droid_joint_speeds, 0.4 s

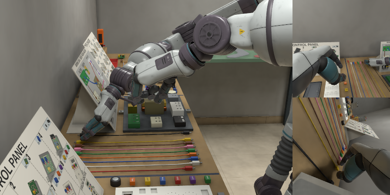R joints 67 26 -82 77 52 -22 -45, 827 35 37, 71 0 -71, 2 100 1, 12, tips 21 35 153, 23 81 155, 9 54 93. L joints 97 84 -100 118 72 -34 63, 608 356 286, 9 -52 -85, -99 -17 0, 12, tips 21 -35 153, 23 -80 155, 8 -55 93. Torso joints 560. Base. Camera 654 1178 582, -4 -94 -34, -100 5 0

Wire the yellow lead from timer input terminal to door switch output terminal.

[0.01, -0.06, -0.07, -0.15, 0.12, 0.10, -0.10, 0.90, 0.000, 0.000, 0.000, 0.000, 0.000, 0.000, 0.000, 0.000, 0.000, 0.00, 0.00, 0.00, 0.00, 0.00, 0.00, 0.00, 0.90, 0.000, 0.000, 0.000, 0.000, 0.000, 0.000, 0.000, 0.000, 0.000, 0.000, 0.000, 0.000, 0.000]
